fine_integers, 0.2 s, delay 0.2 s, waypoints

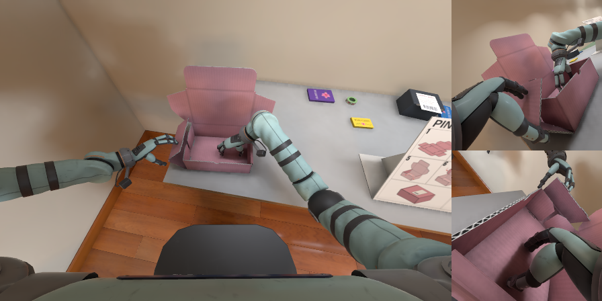R 456 -25 20, 0 -1 -100, 9 100 -1, 60, tips 13 3 104, 17 76 106, 3 75 105. L 419 196 92, 20 -59 -78, -70 48 -54, 74, tips 12 4 104, 18 -83 105, 3 -84 105. Base. Head 0 52. Camera 128 1 582, 52 -1 -85, -1 -100 0
45592,-2469,1979,1490,31371,-105,6042,1250,260,10428,1749,7581,10551,327,7544,10487,41906,19634,9160,12097,-26416,10095,7447,1238,380,10427,1764,-8298,10528,317,-8356,10535,0,0,0,-71,9020

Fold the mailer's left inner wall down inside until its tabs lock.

45484,-2416,431,1497,31366,-108,6078,1296,282,10402,1746,7649,10541,332,7564,10488,43216,22467,9341,8607,-28255,9500,6283,1238,-220,10427,1764,-7798,10528,321,-7969,10525,8,72,-3,-71,9020
